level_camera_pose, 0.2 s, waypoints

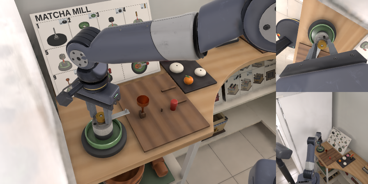R -97 485 387, 1 100 1, -91 0 42, 38. Camera 596, 1 71 70, 100 -1 0
R476621347501600501409500542038

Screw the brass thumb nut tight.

R476621347501600500400501506038
